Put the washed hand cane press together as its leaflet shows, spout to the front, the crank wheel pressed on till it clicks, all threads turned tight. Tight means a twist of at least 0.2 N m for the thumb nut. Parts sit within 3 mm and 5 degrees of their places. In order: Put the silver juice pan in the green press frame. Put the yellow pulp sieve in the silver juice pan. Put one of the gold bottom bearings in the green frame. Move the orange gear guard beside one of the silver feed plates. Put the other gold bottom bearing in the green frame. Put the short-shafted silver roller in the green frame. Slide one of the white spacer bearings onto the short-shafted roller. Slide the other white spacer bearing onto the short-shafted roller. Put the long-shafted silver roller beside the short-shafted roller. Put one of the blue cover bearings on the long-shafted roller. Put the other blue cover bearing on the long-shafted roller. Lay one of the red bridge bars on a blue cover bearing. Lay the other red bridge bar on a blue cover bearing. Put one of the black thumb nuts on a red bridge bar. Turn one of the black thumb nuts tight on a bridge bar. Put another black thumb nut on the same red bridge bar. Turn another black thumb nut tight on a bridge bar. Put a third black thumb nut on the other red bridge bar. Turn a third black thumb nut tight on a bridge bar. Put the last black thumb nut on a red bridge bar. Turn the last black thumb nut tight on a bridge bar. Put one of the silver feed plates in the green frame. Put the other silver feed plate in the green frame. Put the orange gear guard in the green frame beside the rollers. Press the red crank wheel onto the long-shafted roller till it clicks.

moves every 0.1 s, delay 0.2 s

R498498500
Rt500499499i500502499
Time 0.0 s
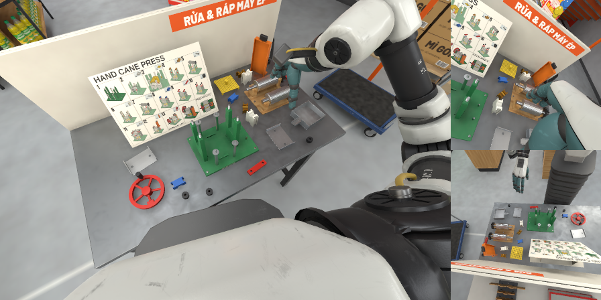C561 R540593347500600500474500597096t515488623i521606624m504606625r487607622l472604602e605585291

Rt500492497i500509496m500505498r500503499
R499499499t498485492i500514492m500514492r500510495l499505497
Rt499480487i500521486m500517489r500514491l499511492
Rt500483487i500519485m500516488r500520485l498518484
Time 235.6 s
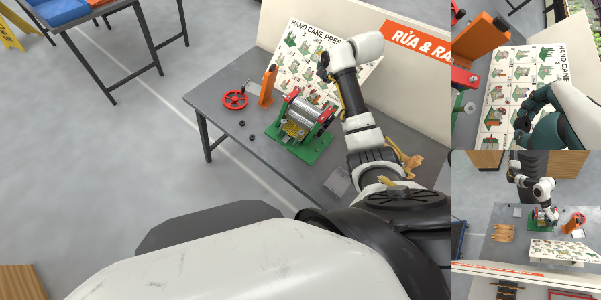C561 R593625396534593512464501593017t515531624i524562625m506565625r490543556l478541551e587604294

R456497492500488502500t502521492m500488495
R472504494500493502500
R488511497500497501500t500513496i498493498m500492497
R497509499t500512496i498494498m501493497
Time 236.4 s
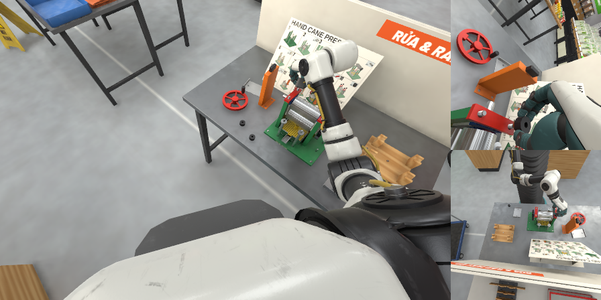C561 R571629393528594519446500584018t516530624i523562625m507564625r490543556l478541551e578612291

Rt501519494i499491497
R499499498500500501500t501521493i499490497m499490496
R500501498500500502500m500489496
R501502499t501520493
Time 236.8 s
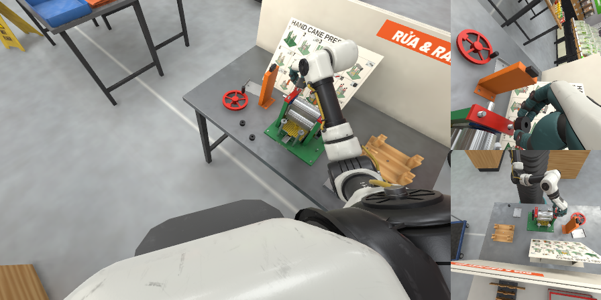C561 R571628393528594519446499584018t515531624i524562624m506565625r490543556l478541551e579612291

R500503499t501519494i498491497m500490496
R499503499
R499503499t501518494i498492497
R498502499500511500500m500491496
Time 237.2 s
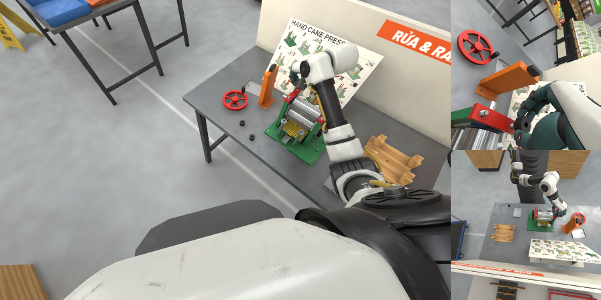C561 R571630393526595518446498584017t515531624i524562624m506565625r490543556l478541551e579612291

R498501501500530500500t502517494
R498499502500543500500t502520493i498491497m500490496
R498499503500549500500t503524491i498489496m499488495
R499499503499552500500t503529488i498486495m499485494
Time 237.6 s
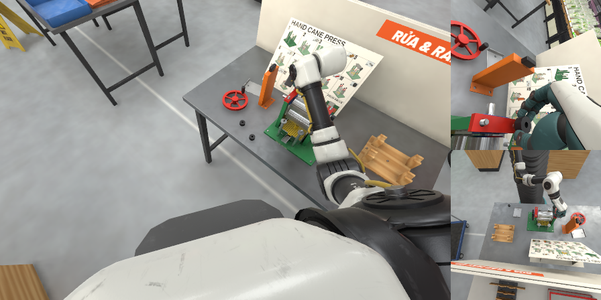C561 R571631393530595510472498596018t515531624i524562624m507565625r490543556l478541551e572615292

R500499503499552500500
R500499502500552499500
R501499502500550499500
R501498501500543499500t504527489i497488495m499486494
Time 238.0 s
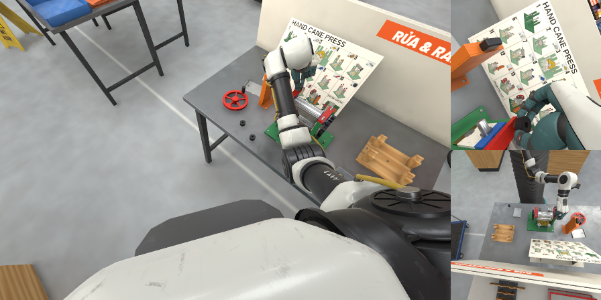C561 R572632394527595486547500588017t515531624i524561624m506565625r490543556l478541551e551613302

R500498499500525499500t504526490i498489496m499487495
R499498498500509500500t504524491
Rt503519494i499491497m500490496
Rt503521493i498490497m500488496
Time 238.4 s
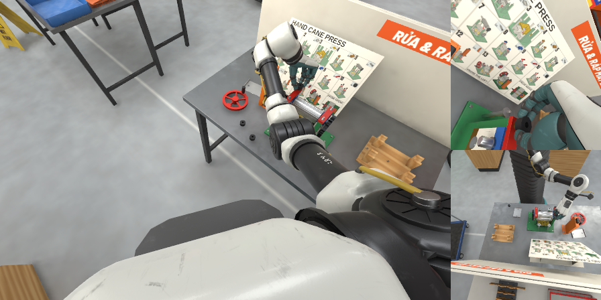C561 R572631393518595475584499555017t515531624i524562624m506565625r490543556l478541551e542602313

Rt502515495i498493498m500492497
Rt500505499i499498499m500497499
Rt500498500i500501500m500501500
Rt500496500i501502500m500503500
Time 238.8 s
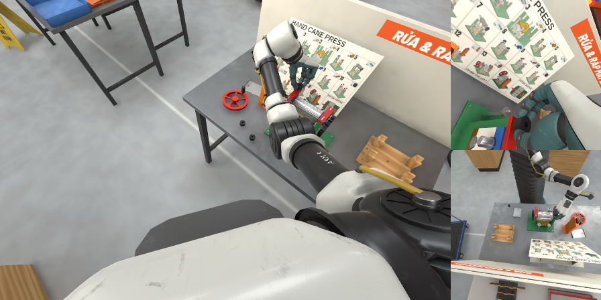C561 R571631393517595475584499554018t516531624i524563625m506565625r490543556l478541551e542602313

Rt500493500i500504500m500505500
Rt500493500i500507500m500506500r500498503l500499504
Ri499508500m500504500r500498507l500499503
R500498499i500503500m500501500r500500505l501498506
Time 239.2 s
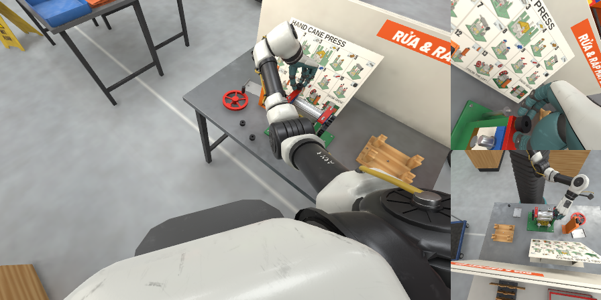C561 R571631393517595475584499554027t515526624i524566625m506569625r490543556l478541551e542602313

R500498499501500500500m500499500r500500503l501499504
R501496498505500503500r500500502l500500503
R501495497510500506500m500499500r500500502l500500502
R502494496512500508500i500500501r500500502
